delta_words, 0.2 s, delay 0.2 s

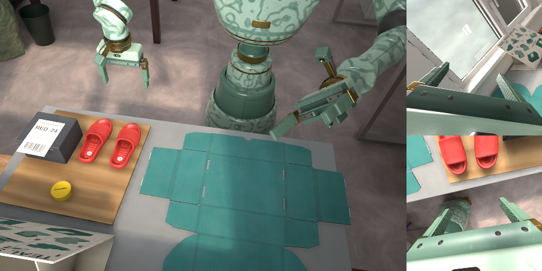R -200 626 721, 0 100 0, -99 0 14, 110. L 187 415 376, -69 -9 -72, -47 81 36, 110. Base. Camera 1557, 3 77 64, 100 -4 0

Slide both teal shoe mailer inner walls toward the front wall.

R right 0 L right 38 down 38 near 28 tipaway 37 ccw 14 tipleft 33
